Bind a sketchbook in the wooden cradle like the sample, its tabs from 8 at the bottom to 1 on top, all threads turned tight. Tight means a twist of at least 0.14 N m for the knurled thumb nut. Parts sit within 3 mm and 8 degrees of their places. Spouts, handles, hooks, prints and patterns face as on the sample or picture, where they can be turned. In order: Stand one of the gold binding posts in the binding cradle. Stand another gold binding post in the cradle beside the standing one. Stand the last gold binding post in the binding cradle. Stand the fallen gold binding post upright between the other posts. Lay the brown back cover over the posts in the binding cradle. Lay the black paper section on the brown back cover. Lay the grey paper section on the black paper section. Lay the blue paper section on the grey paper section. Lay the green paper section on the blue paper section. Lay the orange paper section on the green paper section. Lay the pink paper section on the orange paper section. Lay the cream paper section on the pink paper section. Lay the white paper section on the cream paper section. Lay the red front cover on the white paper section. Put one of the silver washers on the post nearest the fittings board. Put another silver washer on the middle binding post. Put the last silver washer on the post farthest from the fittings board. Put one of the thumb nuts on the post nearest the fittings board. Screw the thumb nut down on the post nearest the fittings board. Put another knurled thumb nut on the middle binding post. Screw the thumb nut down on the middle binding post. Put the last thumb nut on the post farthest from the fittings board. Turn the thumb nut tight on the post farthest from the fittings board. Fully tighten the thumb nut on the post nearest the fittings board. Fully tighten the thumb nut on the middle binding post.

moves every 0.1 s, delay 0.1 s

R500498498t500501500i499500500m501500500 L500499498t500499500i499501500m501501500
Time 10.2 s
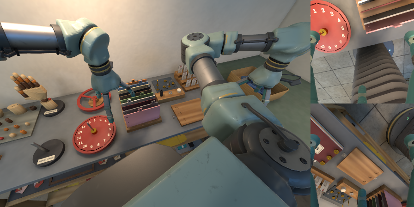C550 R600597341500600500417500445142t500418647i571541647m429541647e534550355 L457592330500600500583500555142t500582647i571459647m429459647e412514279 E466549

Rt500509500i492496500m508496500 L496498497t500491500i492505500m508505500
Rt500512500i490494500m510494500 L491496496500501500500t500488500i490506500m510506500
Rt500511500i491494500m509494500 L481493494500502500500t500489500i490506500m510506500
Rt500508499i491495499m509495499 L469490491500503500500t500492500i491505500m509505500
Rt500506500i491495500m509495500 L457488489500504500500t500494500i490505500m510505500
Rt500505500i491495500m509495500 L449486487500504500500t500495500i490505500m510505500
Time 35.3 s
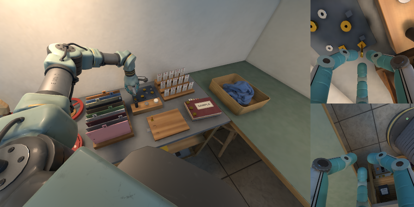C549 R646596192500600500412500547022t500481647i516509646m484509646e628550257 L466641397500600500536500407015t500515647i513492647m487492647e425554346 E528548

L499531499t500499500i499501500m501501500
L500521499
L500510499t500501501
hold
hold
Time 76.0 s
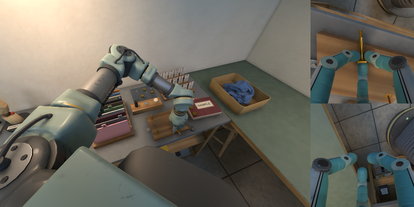C548 R647597193500600500411500546022t500481647i516509646m484509646e628551258 L530649335500600500459500409013t500514647i512494646m487493648e469557349 E528548

hold
Li500499500m501500500
Lm501500500
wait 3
L499498500
L499497500
L500493498
L503486493
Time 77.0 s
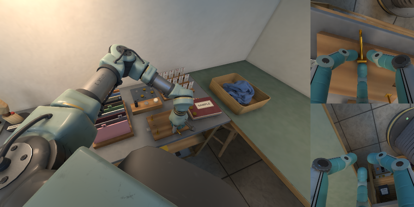C548 R647597193500600500411500546022t500481647i516509646m484509646e628551258 L530649335500600500459500409019t500517646i515491646m485491647e469557349 E528548

L507478487
L511473480
L511475480500489500500
L507484486500469500500
L503492494500450500500
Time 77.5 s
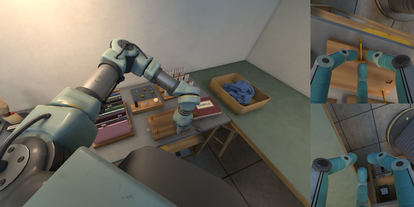C548 R647597192500600500411500546022t500481647i516509646m484509646e628551258 L534640328500600501470501405019t500517646i515491646m485491647e473552348 E528548

L499498498500440500500
L498499500500436500500
L498499500500436500500
L499499499500436500500
L499499499500436500500
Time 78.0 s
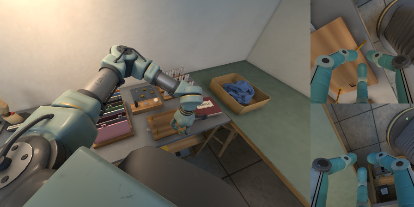C548 R647597193500600500411500546022t500481647i516509646m484509646e628551258 L534639328499600500549500413019t500517646i515491646m485491647e471557348 E528548

L499499499500436500500
L499499500500435500500
L499499500501435500500
L499499500501435500500
L499499499500436500500
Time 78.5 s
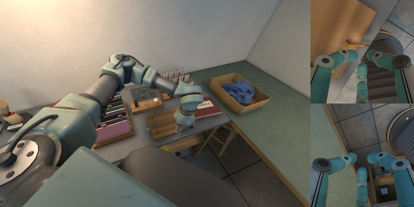C548 R647597193500600500411500546022t500481647i516509646m484509646e628551258 L534639328499600500600501498019t500517646i515491646m485491647e468566348 E528548

L498499499500436500500
L498499499500436500500
L498499500501436500500
L499499499500436500500
L499499499500436500500
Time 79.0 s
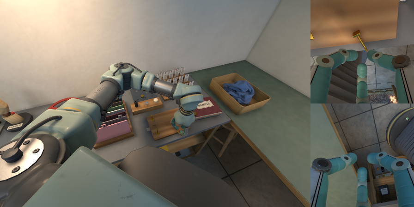C548 R647597193500600500411500546022t500481647i516509646m484509646e628551258 L534639328500600500561501579019t500517646i515491646m485491647e467574347 E528548

L499499500500436500500e497524494
L499499500500436500500
L498499500500435500500
L499499499500435500500e500515495
L499499499500447500500e501506498
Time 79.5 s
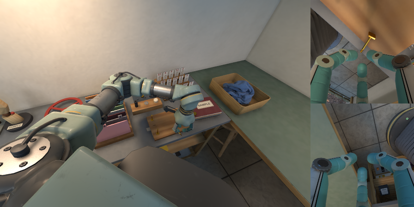C548 R647597193500600500411500546022t500481647i516509646m484509646e628551258 L534639328500600499481501598019t500517646i515491646m485491647e465582345 E528548

L499499499501467500500
hold
hold
hold
hold
